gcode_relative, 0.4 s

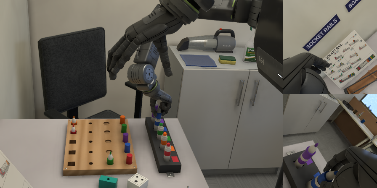R 365 -267 102, 0 0 -100, -92 -38 0, 15, tips 12 26 104, 20 53 105, 6 53 104, -8 34 49, -18 33 44. L 529 266 486, 0 0 -100, -100 0 0, 81, tips 13 10 103, 18 -89 104, 3 -90 105, -11 -90 102, -24 -88 86. Base. Camera 621 836 720, -15 -89 -43, -99 13 7

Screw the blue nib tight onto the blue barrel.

T1 G91 G1 X0.6 Y0.6 Z-0.6 A0.3 B0.1 C-45.7 S0.3
T1 M100 (thumb) -0.1 2.1 -0.1
T1 M100 (index) -0.3 -1.6 -0.8
T1 M100 (middle) -0.9 -1.3 -0.3
T1 M100 (ring) -1.0 0.7 -0.5
T1 M100 (little) -0.2 0.7 -1.0
